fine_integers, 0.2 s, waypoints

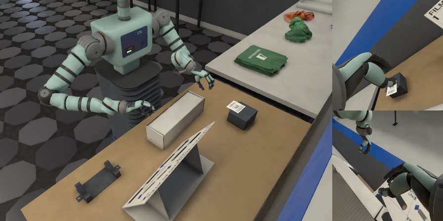R 430 -212 975, 63 49 -61, 51 33 79, 26, tips 13 20 105, 18 59 105, 3 59 105. L 545 68 1025, 50 2 -87, -85 -21 -49, 29, tips 13 -18 104, 18 -60 105, 3 -60 106. Base. Camera 1009 -699 1705, -51 52 -69, 72 69 -1
43013,-21214,97522,11630,22393,11336,2602,1283,2016,10464,1771,5870,10546,328,5886,10508,54476,6784,102497,-21462,17216,-5536,2899,1296,-1845,10414,1788,-5977,10528,337,-6032,10574,0,0,0

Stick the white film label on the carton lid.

43674,-20503,97897,11807,22769,11129,2634,1293,1992,10468,1767,5798,10549,331,5815,10525,54425,9856,100519,-20628,16621,-6389,2902,1310,-1827,10414,1785,-6031,10553,339,-6028,10577,4,-1,-4
